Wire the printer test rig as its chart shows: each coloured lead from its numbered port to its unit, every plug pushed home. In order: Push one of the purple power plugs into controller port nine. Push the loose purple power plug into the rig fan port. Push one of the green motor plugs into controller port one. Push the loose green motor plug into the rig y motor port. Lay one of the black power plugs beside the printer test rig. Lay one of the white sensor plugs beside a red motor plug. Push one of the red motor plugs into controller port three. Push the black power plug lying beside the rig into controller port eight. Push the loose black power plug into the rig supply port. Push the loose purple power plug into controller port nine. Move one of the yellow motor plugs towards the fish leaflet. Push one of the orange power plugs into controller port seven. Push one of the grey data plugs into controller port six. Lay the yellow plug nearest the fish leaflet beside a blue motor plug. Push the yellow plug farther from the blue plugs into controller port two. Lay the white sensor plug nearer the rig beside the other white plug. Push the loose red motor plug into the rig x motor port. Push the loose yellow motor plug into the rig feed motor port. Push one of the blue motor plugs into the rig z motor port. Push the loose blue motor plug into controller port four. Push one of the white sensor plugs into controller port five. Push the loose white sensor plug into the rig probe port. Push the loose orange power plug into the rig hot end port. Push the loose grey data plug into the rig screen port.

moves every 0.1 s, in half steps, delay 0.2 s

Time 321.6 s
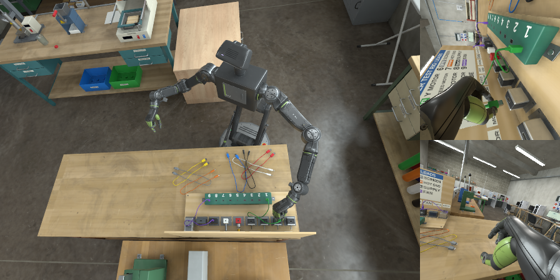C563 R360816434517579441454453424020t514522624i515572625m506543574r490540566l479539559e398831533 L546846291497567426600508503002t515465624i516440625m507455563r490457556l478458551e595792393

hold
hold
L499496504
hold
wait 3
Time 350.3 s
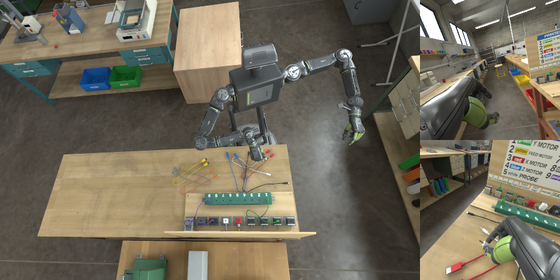C563 R533848385548588502503501400000t515536624i516557625m507545563r490543556l478542551e432809403 L649816392467579448477547585020t514478625i515428625m506457574r490460566l478461560e657777513

R464486527505478468500
R462488525507478469500
R460488524507478469500t503513496i502488496
R460490524508478469500
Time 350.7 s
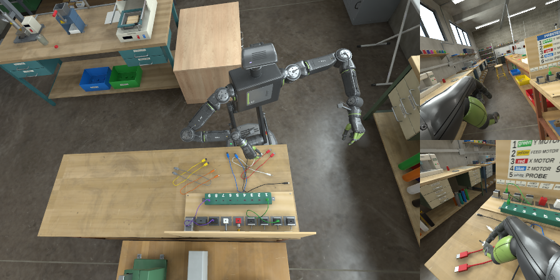C563 R526845391565574514519501402000t515536624i516557625m507545563r490543556l478542551e414802417 L649816392467579448477547585020t514478625i515428625m506457574r490460566l478461560e657777513

R459492522510478469500
R459494520510478469500
R464494517509484475500
R469492512506490483500
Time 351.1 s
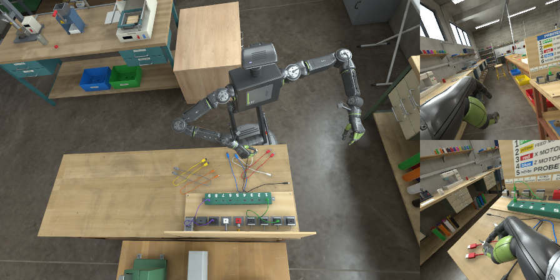C563 R518843396576557530536501407000t516537624i516557626m507545563r490543556l478542551e405792427 L649816392467579448477547585020t514478625i515428625m506457574r490460566l478461560e657777513

R473494511505492487500
R482496508504494493500
hold
hold
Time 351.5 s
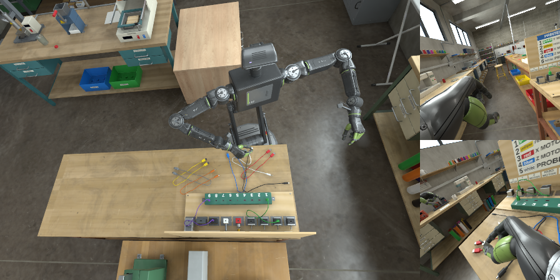C563 R513841398580549536541501409000t516537624i516557626m507545563r490543556l478542551e403786429 L649816392467579448477547585020t514478625i515428625m506457574r490460566l478461560e657777513

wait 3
L498498502
L490500500502502502500
L475504495503506507500
L455508489506510511500
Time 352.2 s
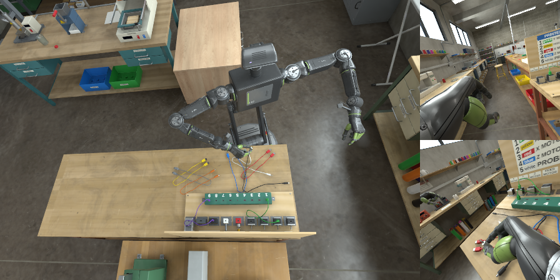C563 R513841398579548537542501409000t516537624i516557626m507545563r490543556l478542551e403784429 L649816392467579448477547585020t514478625i515428625m506457574r490460566l478461560e657777513

L436514485511514517500
L414518482516516522500
L395520484521520527500
L380520487525524528500
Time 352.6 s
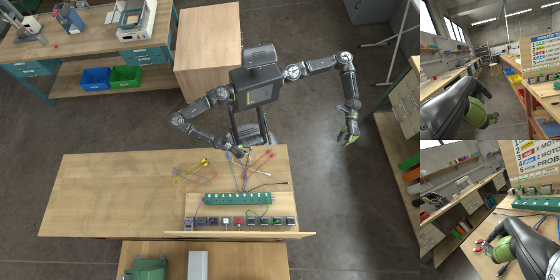C563 R513841399579548537542501409000t516537624i516557626m507545563r490543556l478542551e403784429 L637819390455578456480539590020t514478625i515428625m506457574r490460566l478461560e658781506

L367520493531526527500e506518432
L357520499538528524500
L351520508541528521500
L349522520546526514500
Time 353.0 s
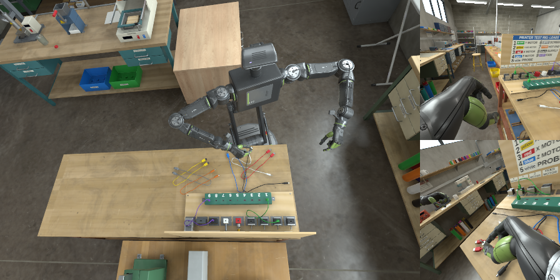C563 R513841398579548537542501409000t516537624i516557626m507545563r490543556l478542551e403784429 L610823388434573482491516598020t514478625i515428625m506457574r490460566l478461560e659785492

L353520531550524506500
L363520539552520496500
L374522545550516486500
L388522548546512475500
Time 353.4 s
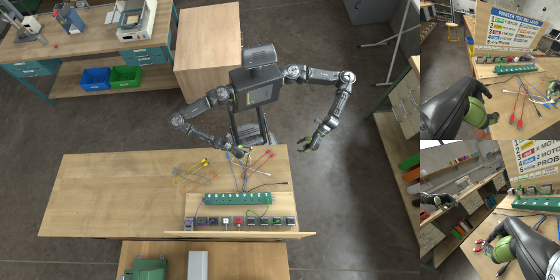C563 R513841398579548537542501409000t516537624i516557626m507545563r490543556l478542551e403784429 L582827393428567516508486599020t514478625i515428625m506457574r490460566l478461560e657788476

L404522549542506466500
L421522547533498460500
L436522542524492454500
L452520535513488449500
